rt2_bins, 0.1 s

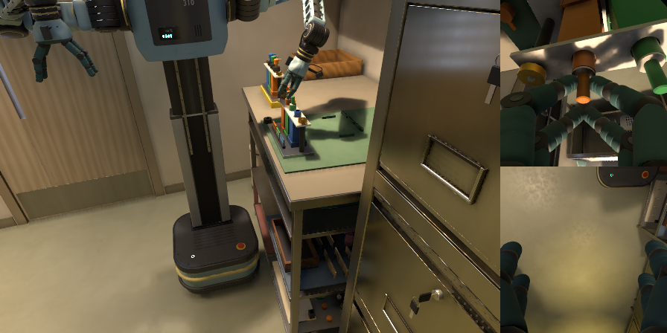R 302 -329 1209, 0 0 -100, 0 100 0, 112, tips 19 -66 131, 19 66 131, -19 66 131, -19 -66 131. L 189 337 1033, -16 -43 -89, 94 -33 -1, 8, tips 18 12 130, 19 -12 131, -19 -6 131, -19 7 131. Base. Camera 1253 -18 1402, -84 16 -52, 22 97 -6

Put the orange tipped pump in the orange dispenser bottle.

0 128 128 128 128 128 128 0 128 128 128 128 128 128 128 128 128 128 128 128 128 128 130 128 128 128 219 128 131 128 128 125 128 128 124 128 128 132 128 128 128 128
